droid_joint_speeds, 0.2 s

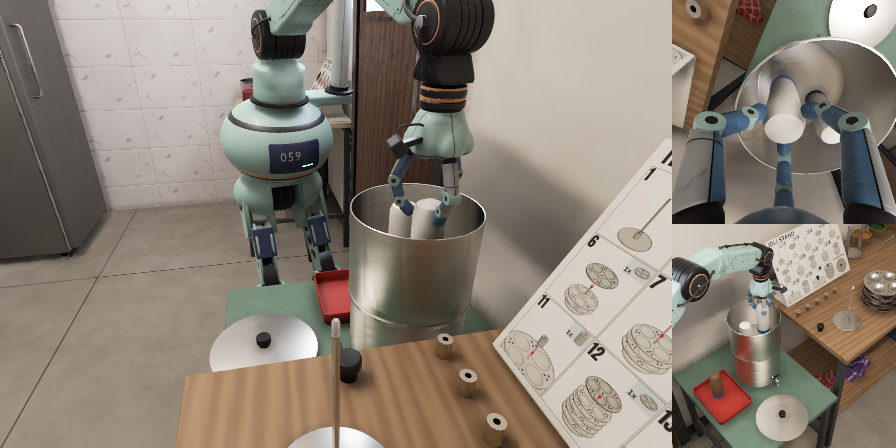R joints 0 55 52 0 66 -167, 659 4 923, 0 1 -100, -98 22 0, 44, tips 0 -29 145, 26 15 146, -26 15 146. Torso joints 291. Base. Camera 1091 -356 1179, -80 38 -46, 43 90 0

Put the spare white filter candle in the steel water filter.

[0.00, 0.11, 0.01, 0.00, -0.12, 0.00, 0.79, 0.000, 0.000, 0.000, 0.000, 0.000, 0.000, 0.000, 0.000, 0.000, 0.000, 0.000, 0.000, 0.00]
